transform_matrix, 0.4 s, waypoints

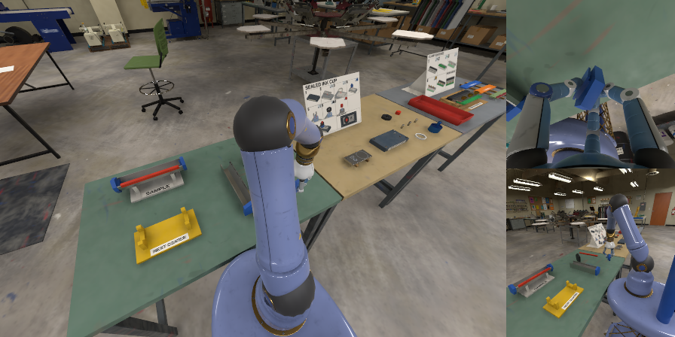R 338 -265 933, 0 0 -100, -88 -48 0, 13, tips 0 -22 145, 4 10 141, -5 10 141. Base. Camera 11 113 1528, 61 -33 -72, -48 -88 0
matrix: 0.481 -0.877 -0.004 0.338 -0.877 -0.481 -0.002 -0.265 0.000 0.004 -1.000 0.933; gripper: 0.013; thumb: 0.000 -0.022 0.145; index: 0.004 0.010 0.141; middle: -0.005 0.010 0.141
base: 0.000 0.000 0.000

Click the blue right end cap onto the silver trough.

matrix: 0.881 -0.472 -0.014 0.407 -0.472 -0.881 -0.004 -0.225 -0.011 0.010 -1.000 0.943; gripper: 0.028; thumb: 0.000 0.016 0.120; index: -0.022 -0.013 0.110; middle: 0.023 -0.013 0.111
base: 0.000 0.000 -0.001
